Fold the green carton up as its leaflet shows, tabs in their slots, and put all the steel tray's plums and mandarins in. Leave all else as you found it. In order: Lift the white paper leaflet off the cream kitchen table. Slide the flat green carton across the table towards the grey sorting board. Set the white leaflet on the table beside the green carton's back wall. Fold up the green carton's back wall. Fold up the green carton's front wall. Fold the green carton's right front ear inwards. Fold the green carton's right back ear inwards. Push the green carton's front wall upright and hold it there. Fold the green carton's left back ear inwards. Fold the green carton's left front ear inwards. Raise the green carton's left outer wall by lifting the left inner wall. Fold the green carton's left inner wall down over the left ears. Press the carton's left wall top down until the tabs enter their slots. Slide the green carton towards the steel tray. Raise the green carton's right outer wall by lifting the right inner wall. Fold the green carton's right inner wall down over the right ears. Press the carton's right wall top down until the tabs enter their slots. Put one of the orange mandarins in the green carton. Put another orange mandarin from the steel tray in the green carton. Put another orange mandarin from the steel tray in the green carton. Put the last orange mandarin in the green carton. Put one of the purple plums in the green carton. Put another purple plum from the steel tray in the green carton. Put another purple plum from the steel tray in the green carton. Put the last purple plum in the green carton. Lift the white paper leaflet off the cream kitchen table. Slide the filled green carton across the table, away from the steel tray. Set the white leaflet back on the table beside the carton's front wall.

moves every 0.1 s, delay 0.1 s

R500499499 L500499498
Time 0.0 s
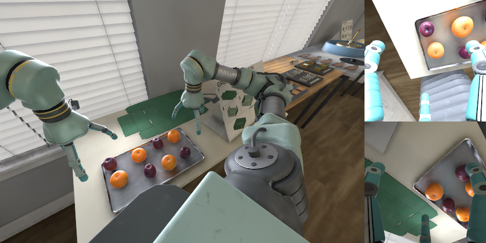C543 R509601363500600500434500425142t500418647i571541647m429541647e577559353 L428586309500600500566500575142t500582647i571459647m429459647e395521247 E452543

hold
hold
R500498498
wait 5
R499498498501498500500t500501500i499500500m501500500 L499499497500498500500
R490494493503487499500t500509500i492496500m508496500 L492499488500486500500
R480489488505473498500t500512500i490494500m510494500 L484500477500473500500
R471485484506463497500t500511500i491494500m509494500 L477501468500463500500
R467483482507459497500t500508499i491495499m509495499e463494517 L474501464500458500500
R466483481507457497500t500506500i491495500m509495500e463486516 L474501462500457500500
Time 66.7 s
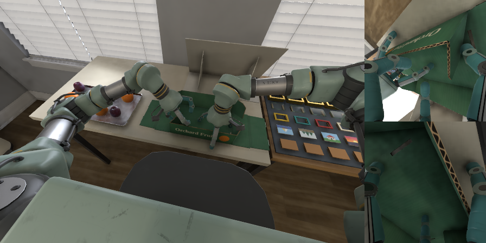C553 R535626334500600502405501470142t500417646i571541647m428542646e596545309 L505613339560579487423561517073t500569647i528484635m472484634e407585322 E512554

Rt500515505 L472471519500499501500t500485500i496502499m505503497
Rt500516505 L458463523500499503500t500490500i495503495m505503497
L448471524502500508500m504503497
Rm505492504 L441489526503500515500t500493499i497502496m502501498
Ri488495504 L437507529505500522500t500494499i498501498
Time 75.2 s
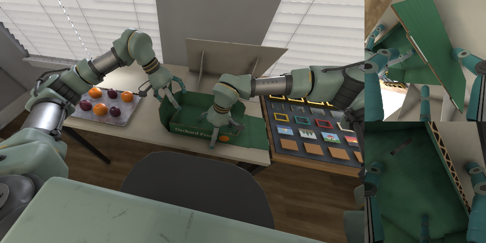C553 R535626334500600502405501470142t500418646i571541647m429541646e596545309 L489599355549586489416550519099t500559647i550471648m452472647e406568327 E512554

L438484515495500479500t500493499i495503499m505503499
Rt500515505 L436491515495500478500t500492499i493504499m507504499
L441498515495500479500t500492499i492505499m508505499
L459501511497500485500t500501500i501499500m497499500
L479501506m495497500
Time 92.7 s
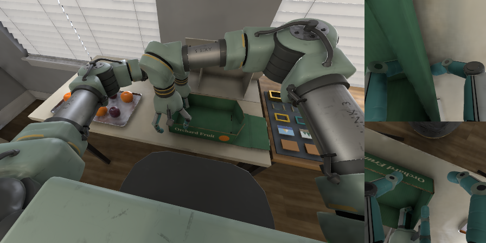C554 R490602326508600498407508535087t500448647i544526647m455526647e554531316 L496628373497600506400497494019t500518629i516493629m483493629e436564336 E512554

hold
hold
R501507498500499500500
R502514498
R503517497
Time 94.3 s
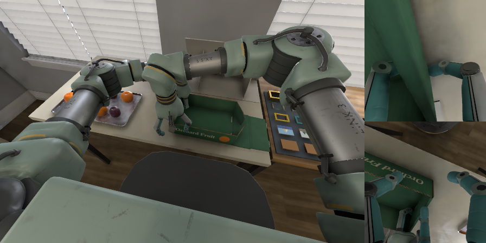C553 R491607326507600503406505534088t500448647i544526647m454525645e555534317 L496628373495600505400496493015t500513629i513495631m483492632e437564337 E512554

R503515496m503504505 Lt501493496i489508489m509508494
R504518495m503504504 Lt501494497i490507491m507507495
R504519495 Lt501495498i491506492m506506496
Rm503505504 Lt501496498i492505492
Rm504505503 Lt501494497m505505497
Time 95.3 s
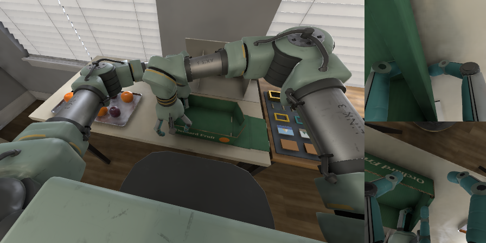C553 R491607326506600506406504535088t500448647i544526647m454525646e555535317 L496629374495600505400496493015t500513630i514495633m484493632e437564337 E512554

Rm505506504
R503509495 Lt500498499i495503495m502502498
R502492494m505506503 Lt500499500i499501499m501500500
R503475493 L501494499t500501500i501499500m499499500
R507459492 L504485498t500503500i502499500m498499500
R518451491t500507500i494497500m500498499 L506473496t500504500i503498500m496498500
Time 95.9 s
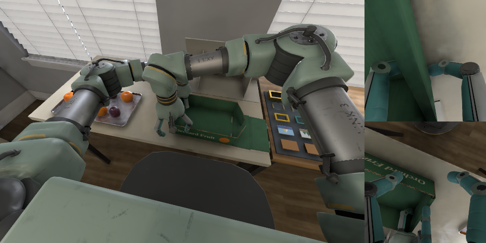C554 R491605324508600502406507534088t500448647i544526647m456531649e555533316 L496628373495600505400496493016t500513630i515494633m483492632e437563336 E512554

R540460487t500512495i490494494m500493498 L506456496t500508501i507496499m494497500
R561475485t500512494i490494494m501493498 L506443495500501500500t500507501m495496500
R575486485t500511491i489494489m506492496 L507437493500502500500t500514502i511492501m490493504
R580492487500500501500t500507493i495497494m510493491 L512443485499505500500t500506501i504496500m496496500
R581496492500498502500t500504495i496498494m510494489 L520462472498509499500t500510504i509493505m491493507
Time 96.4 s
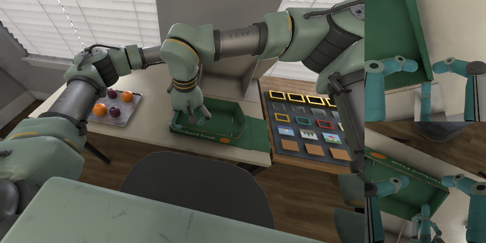C554 R507592320508600499406508534066t500462641i533519640m460524647e572524312 L498612372496600505400496494035t500524631i523489632m476488633e438553338 E512554

R580500501501497505500i498499496m507496491 L528481461497512499500t500504500i502498499m498498500
R576504515502494510500i498499496m504498494 L533495454497515498500t500506505i508495508m492495509
R572508530503492514500m503498496 L535501452497515498500t500506506i506496507
R566512542504489518500t500501498 L535503451497516498500t500510512i508495511m493496509
R556513543505489517500t500502497 L531503457497514498500i505497506m497498504
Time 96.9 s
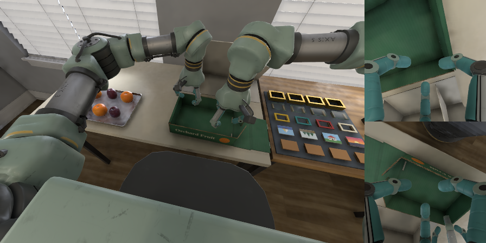C554 R540593325496600501404496527050t500466636i528516633m472516634e610529296 L510603356498600502401498512061t500536638i534481641m465480642e444549338 E512554

R537509531t500503500i495497498m504497498 L520501471
Rt500499502i500500501m500500499 L509500485t500502501
R505500505t500501499i500500501
Rt500500498i502501501
hold
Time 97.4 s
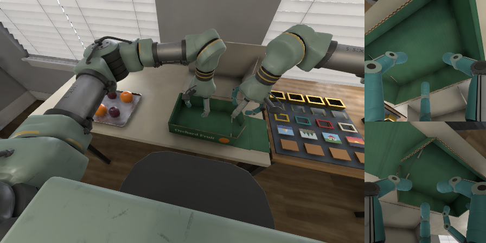C554 R552596335483598503403482519047t500468634i527515633m473515632e618534290 L517604347500600500402500522070t500543645i538478645m463479645e447550338 E512554

Rt500500499
L500499499
R498499499
R497499499 L499500499
hold
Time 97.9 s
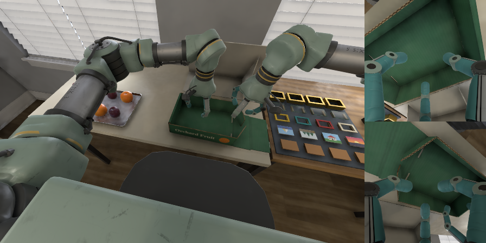C554 R552596335483598504403483519048t500468633i527516633m473516632e618534290 L517604347500600500402500522070t500543645i538478645m463479645e447550338 E512554

hold
hold
hold
Lt500507501i505497501m494497501
Lt500515501i513493501m487492501
Lt500522501i519489501m480489501
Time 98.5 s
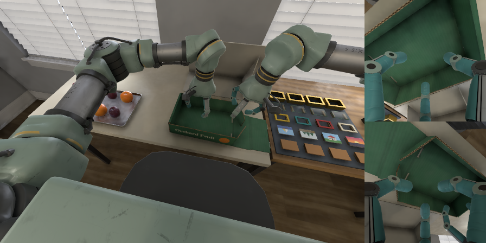C554 R552596335483598504403483519048t500468633i527516633m473516632e617534291 L517604347500600500402500522082t500549646i542476646m458476646e447550338 E512554

Lt500523500i523487500m477487500
Lt500525500i523487500m478487500
R499498499 Lt500516500
Lt500509500m492495500
Lt500503500
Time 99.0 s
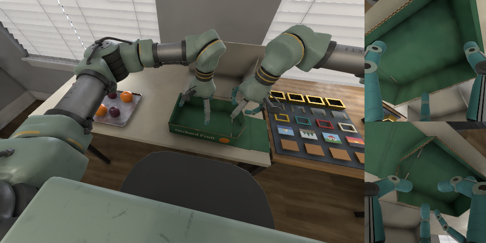C554 R551596335483598504403483519048t500468633i527516633m473516632e617534291 L517604347500600500402500522142t500581647i571459647m429459646e447550338 E512554

hold
L499499499
L500510499500501500500
L501525498
L501540498
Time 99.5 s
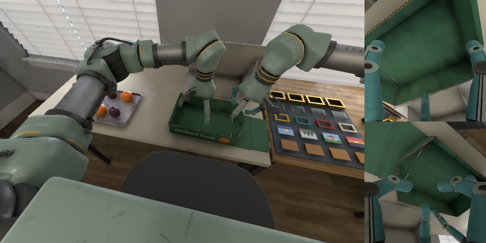C554 R551596335483598504403483519048t500468633i527516633m473516632e617534291 L517607347500600500403500523142t500582647i571459647m429459647e447552338 E512554

L500548498500501500500
L499548498
L499544498
L499535499
L498527499
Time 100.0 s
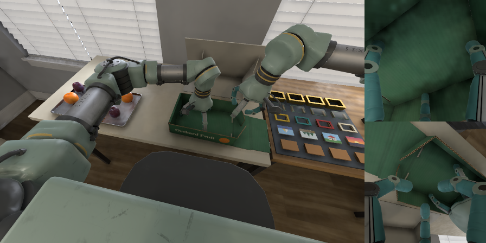C554 R551596335483598504403483519048t500468633i527516633m473516632e617534290 L517624347500600500403500524142t500582647i571459647m429459647e448562337 E512554

L489517502
L476515504500499500500i498500500
L463515507500498500500i498500500
L455514509499497499500t500499500
L451513508i497506502m501505501
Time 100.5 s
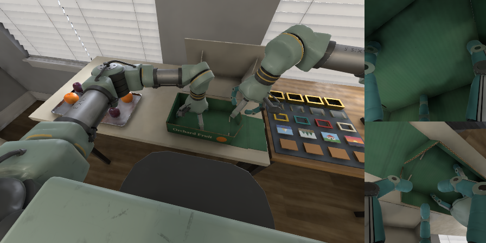C553 R551596336483598504403482519048t500468633i527516633m473516632e616534292 L510626350500600501403499523142t500584646i573453644m429453645e440565338 E512554

R498500501 L451513508499497500500i496507503m502506501
R499514503 L451513507t500496502i495508504m502507502
R500531506 L452513507499497499500t500495502i495509504m503508502
R501547508 L452513507499497499500t500495503i494511505m503509503
R501554509 L452513508t500494502i493512505m503510503
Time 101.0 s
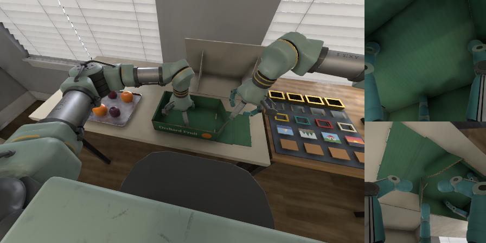C553 R552603337483598504403483519048t500468633i527516633m473516632e616539293 L494626353499600501402499519142t500585645i573453644m428454645e426564335 E512554

R500557510 L451513508499497499500t500494503i492513506m503511504
R500556510500500500500e494533507 L452513507t500493503i492514506m503512504
R500543507e495524505 L463513504499499499500i491515506m504513504
R499524504 L478513501499501499500t500492503i491516506m504513504
R499509502 L489513499499502500500t500491503i491517506
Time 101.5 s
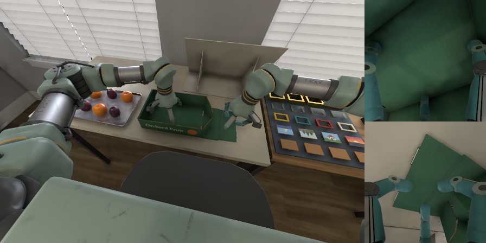C553 R552622340483598503403482519048t500468633i527516633m473516632e615549295 L481626355500600501402500518142t500585646i573453645m427457645e415563332 E512554

Li491518506m505512504
Lt500490504i491519506m506511504
L494513499500501500500t500489504i491520505m507511504
Li491521505
Lt500488504m508511504
Lt500487504i490520505
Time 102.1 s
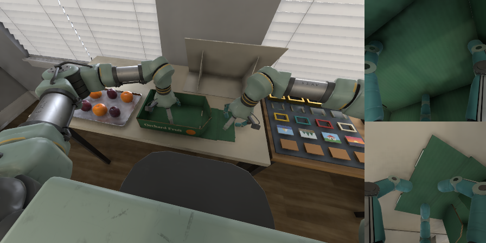C553 R552624341483598503403482519048t500468633i527516633m473516632e615551295 L480626356500600500402500519142t500585645i573459646m427459646e414563332 E512554

Li489519505m509511504
R498499501 Lt500486504
Lt500486505i488518505
Lm509510504
R499499501 L495514498t500485505i487517505m510510504
Li487517506
Lt500485505
L495514498i486517506m510510505
R501501501 L496515498t500484505i486516506m511509505
R506507503500499500500 L500516497i485516506
R509513504 L502518497t500484505
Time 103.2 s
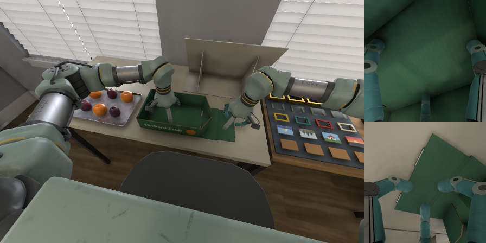C553 R553624341483598503403482519048t500468633i527516633m473516632e615551295 L480626356500600500402500519142t500584646i573460646m428460646e414563332 E512554

R508516504 L502518497t500483505i484515506
R505514502500499500500 Lm511507504
Lt500482505i483513506m511506504
hold
Lm511505504
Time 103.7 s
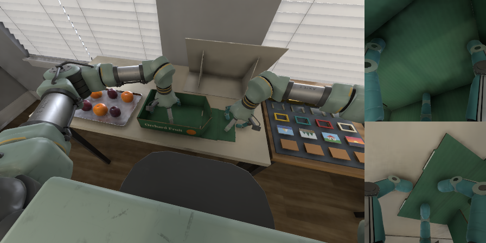C553 R555628342483598503403482518047t500469632i527516633m473516632e616554295 L481626356501600500402501518142t500584646i574463646m428462647e415563332 E512554

Lt500481505i482511506m512504504
Rt500498502 Lm512503504
R499501501 Li481510506
R496501502 Lt500481506m512502504
R491502503 Li480509506
R487502503 Lt500481506m512501504
R486502503t500498502 Lt500480505i479508506
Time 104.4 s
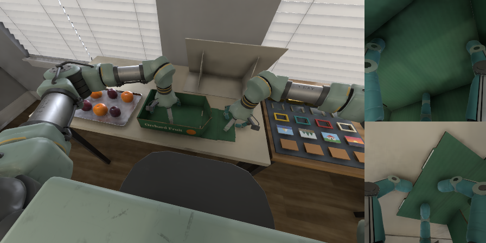C553 R554628343483599503403483518048t500468632i527516633m473516632e614554296 L481626356500600500402500519142t500583647i573462646m428461647e415563333 E512554

R487502502
Rt500501502 Li478507506m513500503
R493503501t500504502
R495504500t500507501 Li477506506
Rt500509501 Li477505506m513500503
R494504500t500510500 Li476505506m514499504
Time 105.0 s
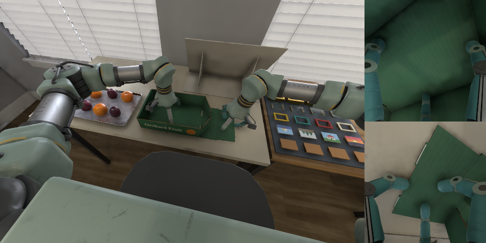C553 R552628344484599503403484518051t500463634i527516633m473516632e613553298 L481626356500600500402500519142t500582647i573461646m428460646e415563333 E512554

R493498501t500510500 Li476505506
R492491501t500511500 Li476504506m514499504
R492485501t500512499
R491482501t500513498 Li475504506
R491480501t500515496 Li475504506m515499504
R490480501t500516496 Lt500482505
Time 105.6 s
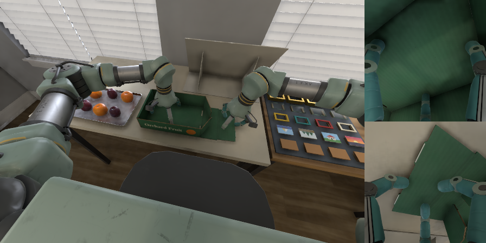C553 R551624343484599503403483518052t500461638i527516633m473516632e613551298 L481626356500600500402500519142t500581647i573460646m428460646e415563332 E512554

R489480502t500517495 Li474503506m515498504
R488482502t500518495
R487483502t500518494
R487484502
R487486502 Lt500483505i474503506
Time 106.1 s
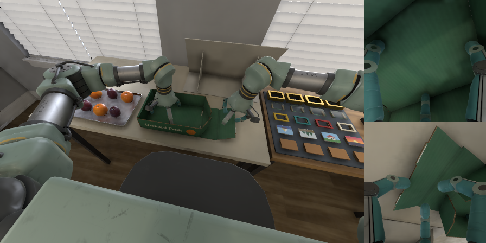C553 R550617344484599503403484518050t500464638i527516633m473516632e612547298 L481626356499600500402499519142t500581647i572460646m428459646e415563333 E512554

R488488502 Lm516498504
R501491499 Lt500483504i473503506
R515492497t500504500 Lt500484504
R520494496t500495500
Rt500490500 Lt500485504m516500504
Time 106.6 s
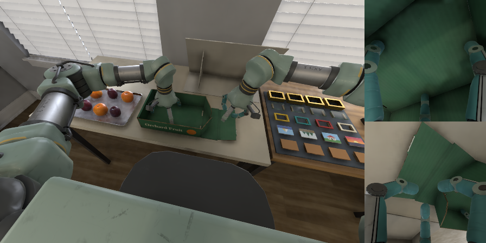C553 R549612344483599503403483518040t500479633i527516633m473516632e613545298 L481626356499600500402499519142t500580647i572458646m429458646e416562333 E512554

Lt500486504
R502499500t500494500
Li473504506
Rt500499500 Lt500486504m516501505
R502505500501500504500t500498502i503502503m497502504 Lt500487504
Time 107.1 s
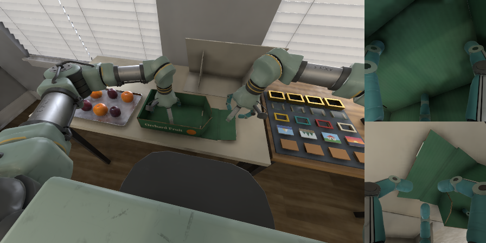C553 R553611343483598503403482518047t500468633i527516633m473516632e615544296 L481626356499600500402499519142t500580647i572459646m429458646e416562333 E512554

R507518499502500514500t500498501 Li473505506
R511530498504500521500t500497504i505503506m496503506 Lm516501504
R511537498504501523500t500496504
R507532499504501518500t500496505i504502506m496502506 Lt500488504
R502519500503500511500t500496505 Li472504506m515501504
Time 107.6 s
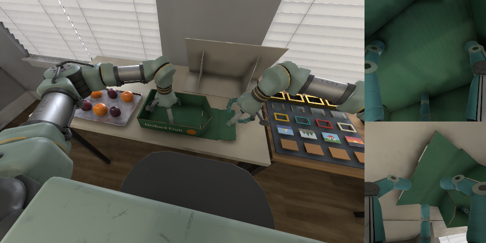C553 R555618343466594506408465517057t500465637i532519638m468519638e622554289 L481626356499600500402499519142t500581647i571459646m429458647e416563333 E512554

R497506501t500496505i503502505m496502505 Lt500488504
R488497503t500496505i503502504m497502504 Lt500488503m515501504
R481494504t500495504i503502504m497502504
R475495505t500493504i503502503m497502503 Lt500489503
R473496505499500500500t500492503i503502502m497502502
